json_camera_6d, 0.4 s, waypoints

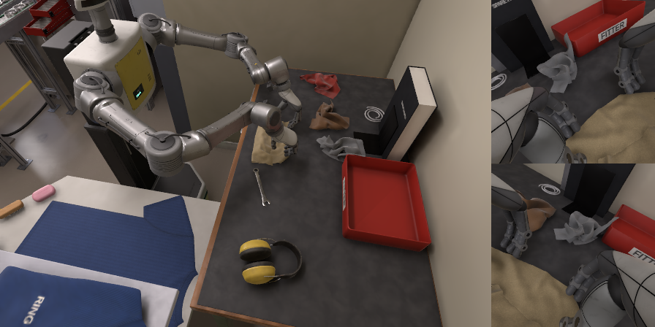R 139 -64 1124, -18 42 89, 98 17 11, 31, tips 15 27 134, 25 74 135, 7 75 136, -11 75 132. L 167 -175 1212, -24 71 67, -93 -36 4, 32, tips 15 -27 134, 25 -75 136, 6 -75 135, -12 -75 132. Base. Camera 1820, -1 -62 -78
{"right": {"position": [0.139, -0.064, 1.124], "rotation": [0.105, -0.889, 0.446, 0.978, 0.172, 0.113], "gripper": 0.031, "thumb": [0.015, 0.027, 0.134], "index": [0.025, 0.074, 0.135], "middle": [0.007, 0.075, 0.136], "ring": [-0.011, 0.075, 0.132]}, "left": {"position": [0.167, -0.175, 1.212], "rotation": [-0.273, 0.608, -0.745, -0.930, -0.364, 0.044], "gripper": 0.032, "thumb": [0.015, -0.027, 0.134], "index": [0.025, -0.075, 0.136], "middle": [0.006, -0.075, 0.135], "ring": [-0.012, -0.075, 0.132]}, "base": [0.000, 0.000, 0.000]}

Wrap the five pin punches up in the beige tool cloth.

{"right": {"position": [0.153, -0.071, 1.117], "rotation": [0.091, -0.885, 0.457, 0.994, 0.110, 0.016], "gripper": 0.031, "thumb": [0.015, 0.027, 0.134], "index": [0.025, 0.074, 0.135], "middle": [0.007, 0.075, 0.135], "ring": [-0.011, 0.075, 0.132]}, "left": {"position": [0.181, -0.180, 1.203], "rotation": [-0.290, 0.616, -0.732, -0.948, -0.289, 0.131], "gripper": 0.032, "thumb": [0.015, -0.027, 0.134], "index": [0.025, -0.074, 0.136], "middle": [0.006, -0.075, 0.135], "ring": [-0.012, -0.075, 0.132]}, "base": [0.000, 0.000, 0.000]}
